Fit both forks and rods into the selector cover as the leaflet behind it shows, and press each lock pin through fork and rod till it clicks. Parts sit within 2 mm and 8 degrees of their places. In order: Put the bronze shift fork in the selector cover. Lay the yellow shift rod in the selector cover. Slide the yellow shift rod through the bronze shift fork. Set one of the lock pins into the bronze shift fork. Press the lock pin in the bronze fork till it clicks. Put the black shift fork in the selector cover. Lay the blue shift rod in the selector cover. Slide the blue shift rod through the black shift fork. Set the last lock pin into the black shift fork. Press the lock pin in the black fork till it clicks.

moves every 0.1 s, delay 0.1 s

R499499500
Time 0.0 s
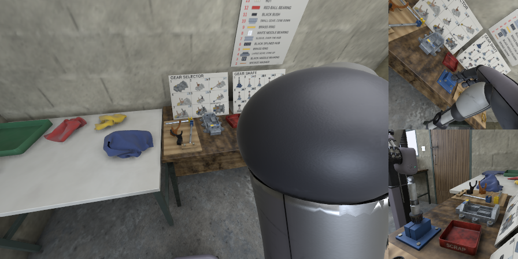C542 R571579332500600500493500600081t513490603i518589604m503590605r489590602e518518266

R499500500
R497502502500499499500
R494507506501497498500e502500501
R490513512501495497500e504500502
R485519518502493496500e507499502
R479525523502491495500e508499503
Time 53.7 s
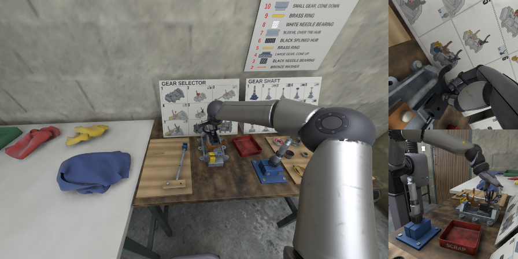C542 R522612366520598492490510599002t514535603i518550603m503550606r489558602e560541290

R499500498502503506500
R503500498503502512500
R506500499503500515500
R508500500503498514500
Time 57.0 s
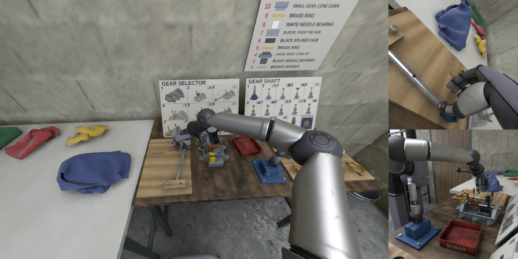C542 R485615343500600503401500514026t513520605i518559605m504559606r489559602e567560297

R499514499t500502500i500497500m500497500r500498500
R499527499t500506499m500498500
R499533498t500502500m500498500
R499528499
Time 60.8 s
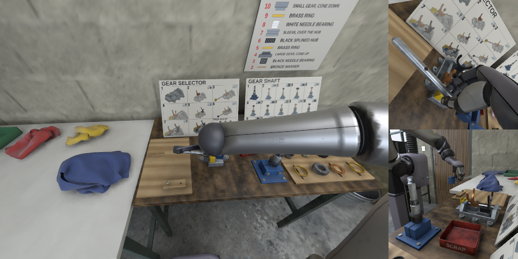C542 R511595320499600501528500596008t512530605i518550604m503550604r489557602e570524267

R526503475500553500500e485493503
R526506474500553500500e481491501
R526511474500553500500e480491502
R526518474500554500500e481494505
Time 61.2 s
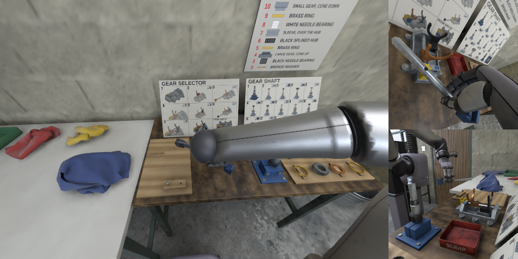C542 R520597313499600502574500567008t512530605i518550604m503550604r489557602e566522267

R526527475500552501500e482498510
R522539478500546500500e480503518
R518548482500538500500e477505522
R512549488500526500500
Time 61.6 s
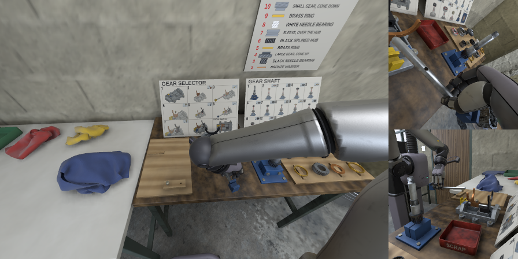C542 R527608306499600503597500523008t512530605i518550604m503550604r489557602e560522272

R507543493
R503528496
R501515497
R499505498500501500500
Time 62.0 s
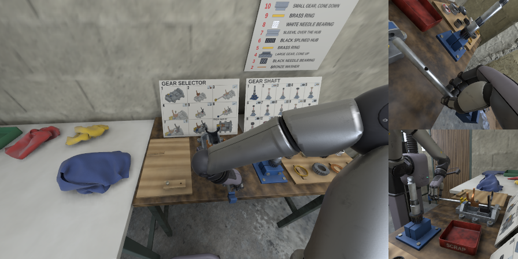C542 R529619304499600503599500510008t512530605i518550604m503550604r489557602e555524277

hold
hold
hold
R499501503499503499500
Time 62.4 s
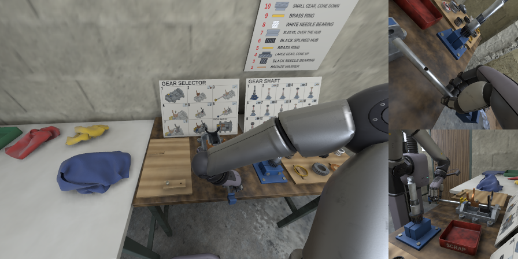C542 R529619304499600503600500510008t512530605i518550604m503550604r489557602e554524277

R499503506499505499500
R499503509499505499500
R498502510
R498500510
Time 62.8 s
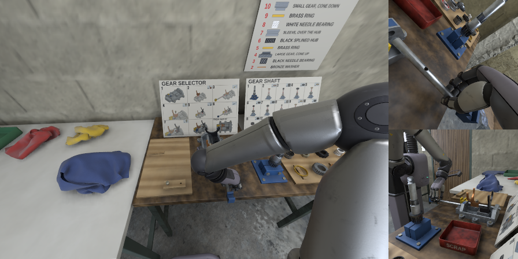C542 R529621306500600502600500505008t512530605i518550604m503550604r489557602e553526279

R499499509
hold
hold
hold
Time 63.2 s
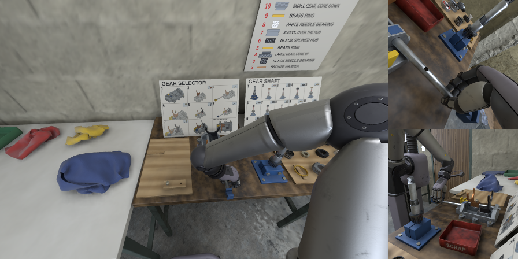C542 R529621309500600502600500505008t512530605i518550604m503550604r489557602e552526280

hold
R498498515e501506507
R497498530e498510512
R496498542499501500500e496513516
R496499545e493514516
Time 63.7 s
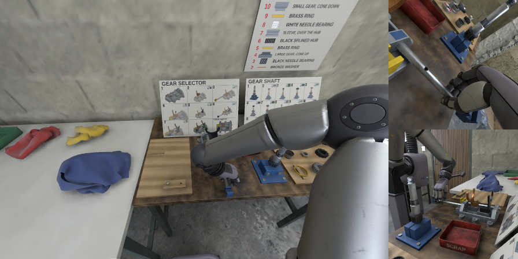C542 R528621314500600502600500505008t512530605i518550604m503550604r489557602e552529283

R497499538500500502500
R498498530500500503500
R499498521500500505500
R499498516500500506500
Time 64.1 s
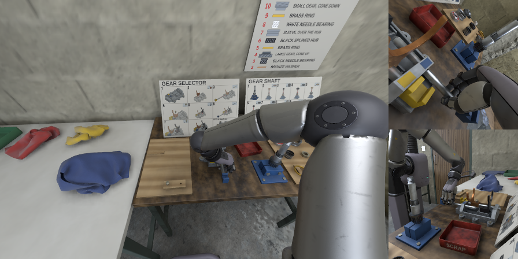C542 R528621325498600501600501504008t512530605i518550604m503550604r489557602e551532286

R499498513500500506500
R499498512500500506500
R499498512500500506500
R500498512500500506500
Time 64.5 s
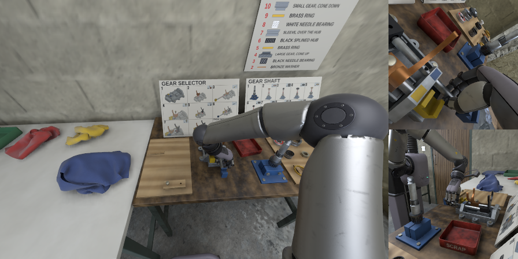C542 R527621330492600500600508504008t512530605i518550604m503550604r489557602e553533287

R500499509
hold
hold
R499498500
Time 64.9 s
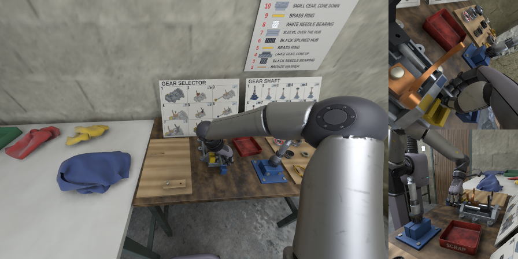C542 R527621333488599500599512504008t512530605i518550604m503551604r489557602e554534287

hold
hold
R500499499t500508498i500497499m500497499
R500499498t499500500i500499500m500499500
R501499496t500499500i500502500m500502500r500502500
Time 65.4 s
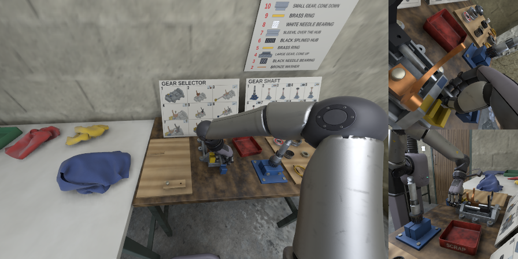C542 R527621333488599500599512504009t512529605i518550604m503551604r489557602e554534287

R502499494t500498500i500503500m500503500r500503500
R503498489500500499500t500497500i500504500m500504500r500505500
R503498485500499498500t500490500i500509501m500508501r500508500e505496495
R501497479500499497500t500487499i500510501m500509501r500508500e505494493
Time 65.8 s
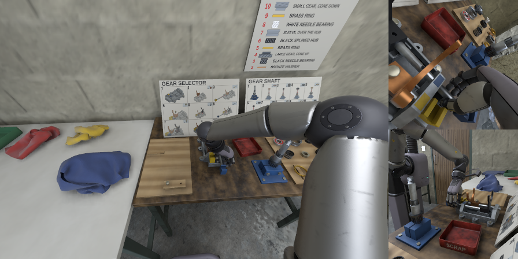C542 R528620331488599500599512504019t512524605i518555604m503555604r489562602e555533286

R499496475t501488499i499507501r500504500
R498496471500499497500t501495499r500499500
R498496469500499497500r500497500
R499497476t500502500
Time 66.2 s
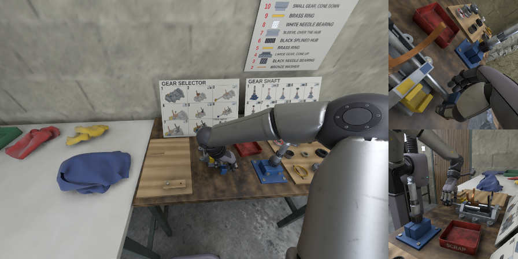C542 R528620323491600500599509506036t513514604i518562605m503562605r489564602e556530283

R499498485
hold
hold
hold
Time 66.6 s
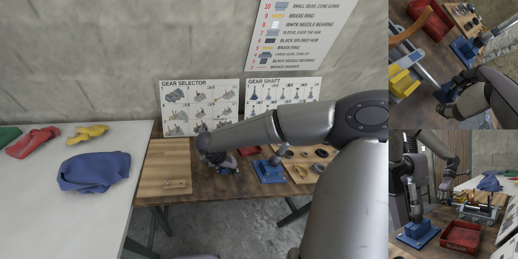C542 R528619319492600500600508506034t513516604i518562605m503562605r489563602e556529282

hold
R499499500500499499500t500505500i500495500m500495500r500496500
R499500500
Ri500495500r500496500
Rt500504500i500495500m500495500r500496500
Rt500504500i500495500m500496500r500496500
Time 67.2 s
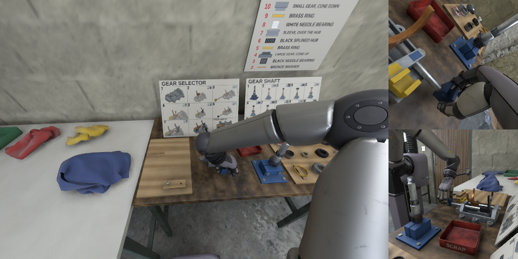C542 R528619319493600500600507507025t513520604i518557605m503558605r489559602e556529282

Rt500504500i500495500m500495500r500496500
R498498503500500496500t500502500i500499500m500495500r500496500
R497497507500500493500i500499500m501500500r500494500
R497496513500500492500t500507498i500496499m500500499r500494500
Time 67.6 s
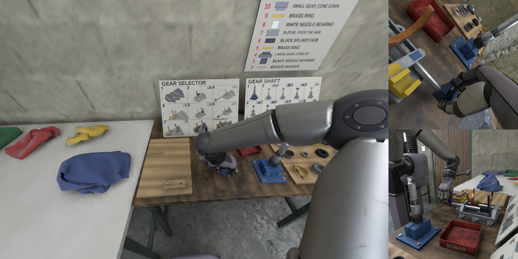C542 R528619320494600500600505507020t513522605i518554606m503553606r489554602e554529283

R497497517t501513497i500493498m500498499e489505509
R498497517t501515495i500491497m500496498
R499498514t501513496
R499498512t501513496i499490497m500494498r500498500
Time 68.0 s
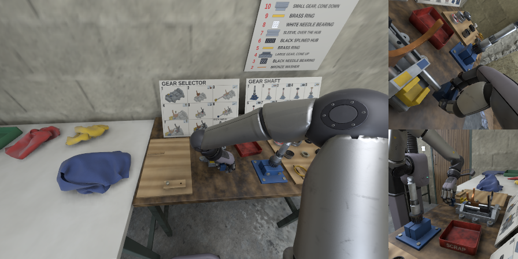C542 R528619324500600500600500507018t513524604i518554606m503554605r489549602e551530285

R498499510
R498500510
R499501509
R499501506
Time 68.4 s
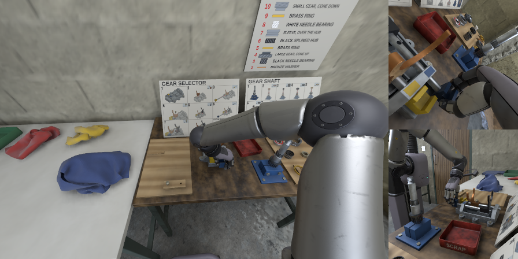C542 R528619328500600500600500507017t513524604i517554605m503554605r489547602e550531286

hold
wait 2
Rt501510497i500493498m501496499
R499500498t500504499i500498499m500499499
R500499494t500499500i500501500m500501500r500501500
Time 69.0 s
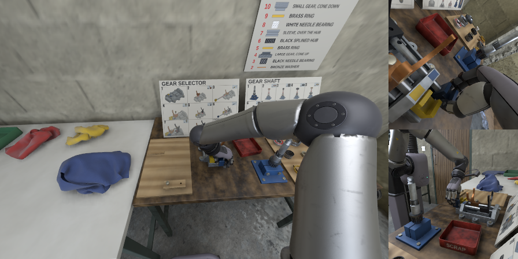C542 R528619329500600500600500507018t512524604i517554605m503554605r489547602e549532287

R501499490t500498500i500502500m500502500r500503500
R503499487500500501500t500497500i500503500m500503500r500504500
R506499486t500496500i500504500m500505500r500505500
R510499490t500495500i500505500m500506500r500510500e513498494
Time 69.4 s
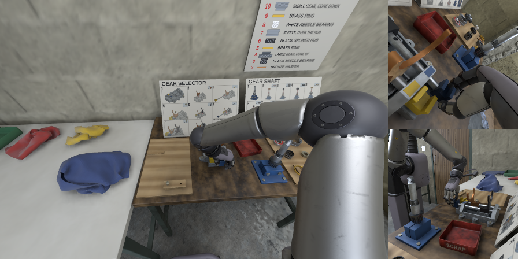C542 R528619326500600500600500507024t513521604i517557605m503557605r489551602e551530285

R514499495t500497500r500510500
R513499503
R510499509
R505499514
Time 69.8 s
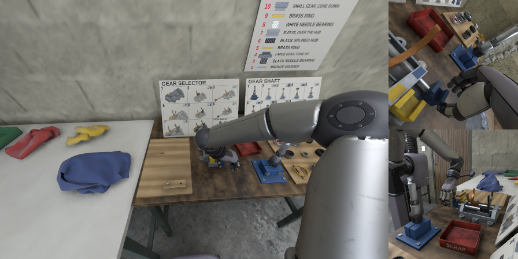C542 R532619326499600500600501507032t512517604i517561605m503561605r489561602e554530284

R502499515
R500499514r500501500
R499499512
hold
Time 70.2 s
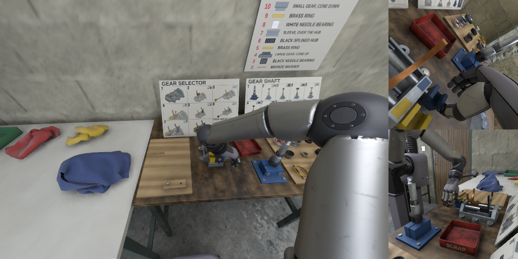C542 R533619330499600500600501507032t512517604i517561605m503562605r489562602e553531285

R499500504t501501500
hold
Rt503501501
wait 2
R500500498t503504500i500497500m501499500r500498500
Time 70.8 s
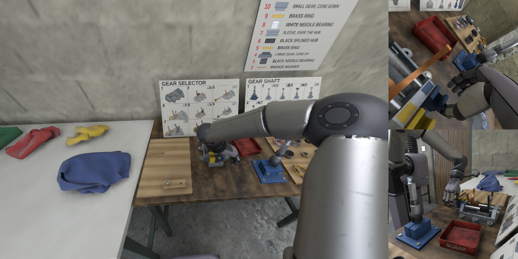C542 R533619331500600500600500507032t511517605i517561605m503562605r489562602e553532286

R499498495t503503500i500499500m501498500
R497488494500500500500t503503499i500499500e504495494
R491476493500499500500m500499500e503491490
R475470489500496500500e494488490
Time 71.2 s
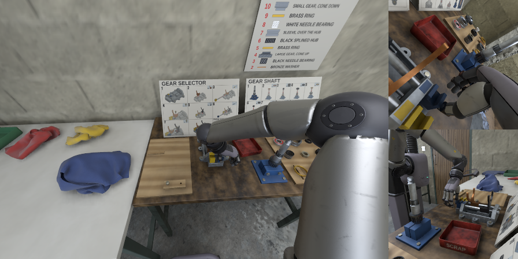C542 R532616330499600500600501507027t513520604i517560605m504560605r489560602e554530284

R459472484500492500500t499499500e482487491
R444480479500490499500e471489496
R436487476500488499500e464492499
R432493475500488500500e459495501
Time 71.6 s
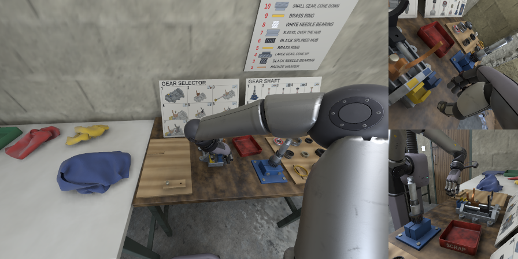C542 R518609325500600501599500516028t513519604i517560605m504560605r489560602e547527282

R430497474499487500500e456498501
R430499474499487500500e454501501
R430500474500487500500e453503500
R430501474500487500500e452505498
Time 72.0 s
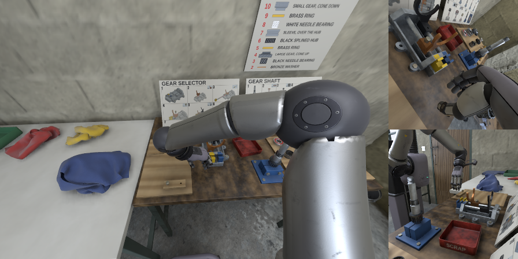C542 R497608317500600500596500529028t513519604i517560605m504560605r489560602e533527283

R432503474500487501500e452507497
R438507476500488501500e454510497
R447509480500490501500e460511497
R464508486
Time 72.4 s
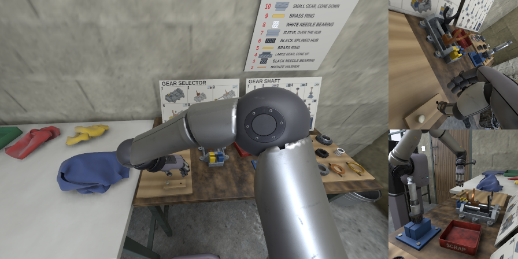C542 R478610310500600500591500541028t513519604i517560605m504560605r489560602e519529282

R480505492500496500500
hold
hold
hold
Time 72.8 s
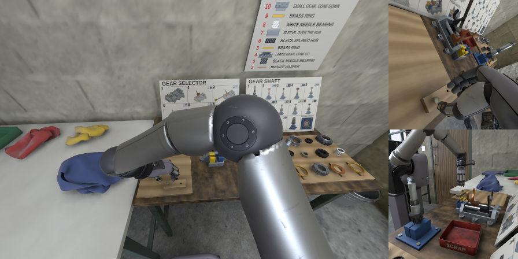C542 R473611308500600500590500545028t513519604i517560605m504560605r489560602e515530282

hold
R500513500499500500500t500501500i500499500r500496500
R500526499t500505499i500496499m500498499
R500531499t500503500i500496500m500497500r500498500
R500527499i500498500m500499500r500498500e493512508
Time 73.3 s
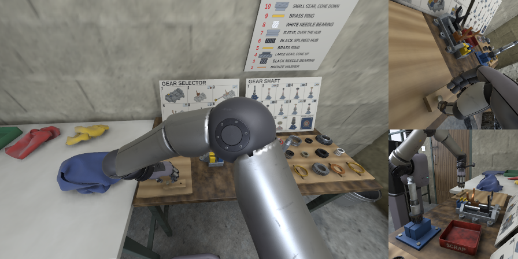C542 R473617308500600500590500544023t513522604i517557605m504558605r489557602e513533283

R500517499t500505499i500497499m500499500
Rt500499500i500499500
Rt500503500i500497500m500499500
Rt500499501i500500501m500498501
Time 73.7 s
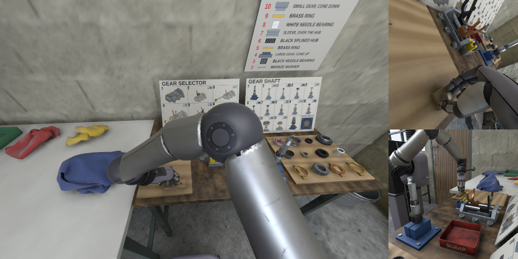C542 R473621308500600499590500545020t513524604i517555605m504557605r489555602e512535284

Rt500502500m500499500
Rt500499500i500501500m500498500
Rt500504500i501498500m500498500
Rt500505500i501496499m500496499
Ri501496499m500496499
Rt501506499i500496499m500496498
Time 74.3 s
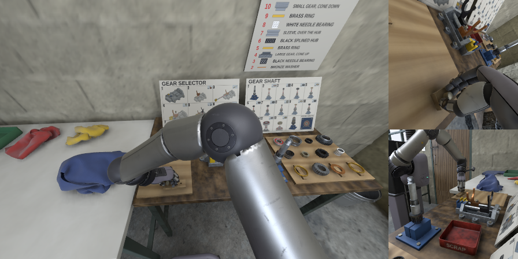C542 R473621308500600499590500545013t513528604i518552605m504554605r489555602e512535284

Rt501507498i500496498m500496498
Rt501507498i499496498m500496498
Rt500508498i499496498m500496498
Ri499496498m500496498
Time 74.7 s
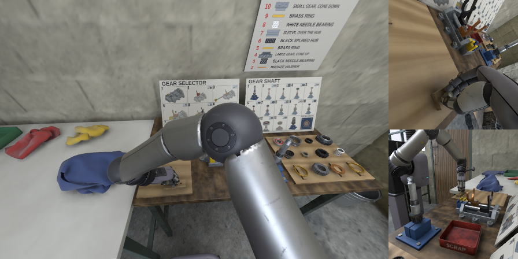C542 R473621308500600499590500545007t513531604i518549604m503550603r489555602e512535284

Rt499508498
Rt499509497m500496498
hold
hold
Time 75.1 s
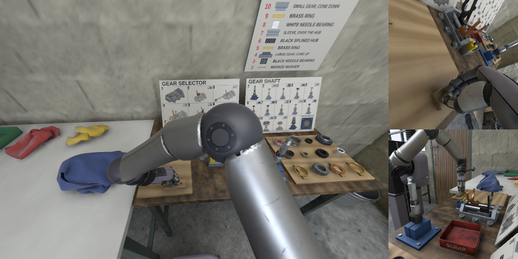C542 R473621308500600499590500545006t513531604i518549603m503550603r489555602e512535284

hold
R501500500
R502500500
hold
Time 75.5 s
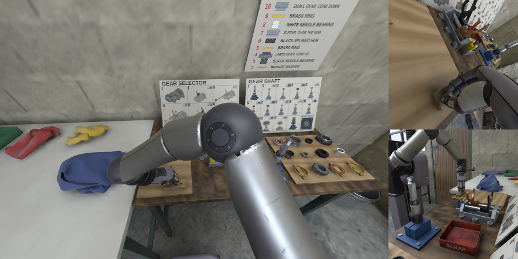C542 R473621308500600499590500545006t513532604i518549603m503550603r489555602e512535284

hold
hold
hold
R500495500
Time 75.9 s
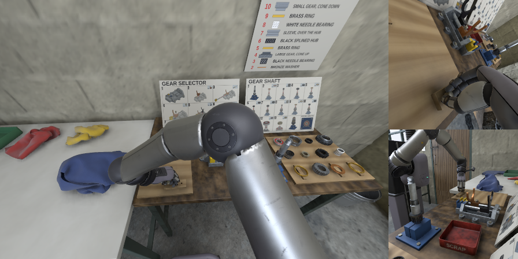C542 R473621308500600499590500545006t513532604i518549603m503550603r489555602e512535284

R500491500
R500487500
R500484500
R500478500
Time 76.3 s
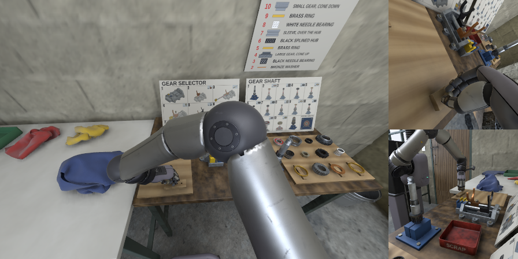C542 R473618308500600499590500545005t513532604i518549603m503550603r489555602e513533283

R501469501500501501500
R504456504500502500500e518484492
R509446508500503500500e523483492
R519444519500506500500
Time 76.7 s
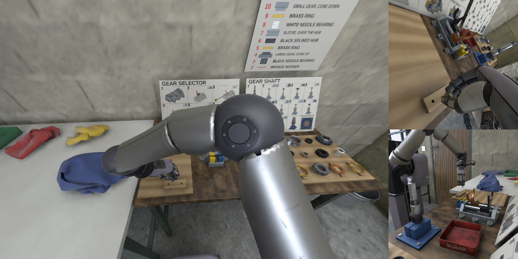C542 R474607309500600499590500543005t513532604i518549603m503550603r489555602e517529281

R529448529500509500500
R539460539500513500500
R546473546500515500500e529499507
R551485551500516500500e527506513
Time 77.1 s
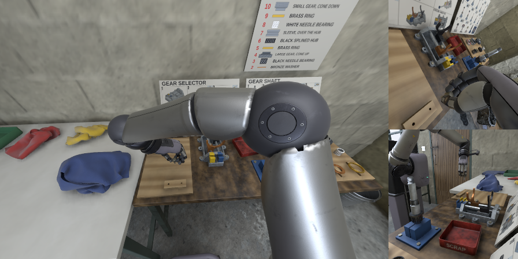C542 R484593320499600499594501533005t513532604i518549603m503550603r489555602e526526281

R553493554500517499500e525511517
R554497554500517499500e521514518
R554499554501517499500e517516518
R553500554501517499500e514519519
